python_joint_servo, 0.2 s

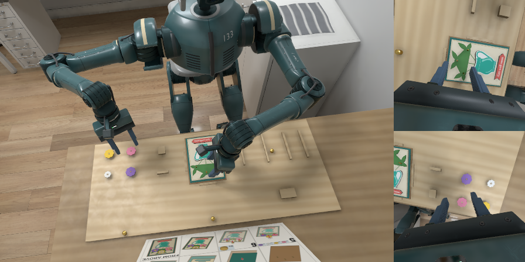R joints 96 83 -76 124 -85 89 22, 393 -333 101, 29 11 -95, 34 -94 0, 53. L joints 86 10 -75 77 -87 84 -31, 494 -67 55, -3 -36 -93, -99 12 -1, 51. Torso joints 247. Base. Camera 821 -126 851, -51 3 -86, 16 99 -5
right.servo_j([1.671, 1.448, -1.325, 2.156, -1.481, 1.556, 0.378])
right.gripper.move(0.053)
left.servo_j([1.496, 0.177, -1.308, 1.336, -1.521, 1.474, -0.542])
left.gripper.move(0.051)
torso.move(0.247)
base.move(0.000, 0.000, 0.000)

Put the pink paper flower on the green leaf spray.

right.servo_j([1.662, 1.491, -1.323, 2.192, -1.474, 1.544, 0.372])
right.gripper.move(0.044)
left.servo_j([1.561, 0.185, -1.278, 1.343, -1.486, 1.532, -0.478])
